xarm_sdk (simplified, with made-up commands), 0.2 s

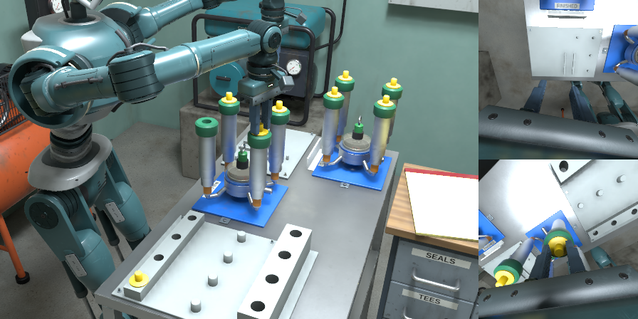R 509 -133 254, 1 1 -100, -53 -85 -1, 28. L 479 271 272, 1 -1 -100, -40 -92 0, 42. Base. Camera 650 -1209 783, -15 86 -49, 98 18 2
right.set_servo_cartesian([508.9, -132.8, 254.3, -179.4, 0.0, -32.1])
right.set_gripper_position(213)
left.set_servo_cartesian([478.7, 270.6, 272.1, 179.7, -0.6, -23.7])
left.set_gripper_position(328)
base.move(0.0, 0.0, 0.0)

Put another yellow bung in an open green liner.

right.set_servo_cartesian([508.9, -132.7, 254.8, -179.4, 0.0, -32.1])
right.set_gripper_position(265)
base.move(0.1, 0.0, 0.0)
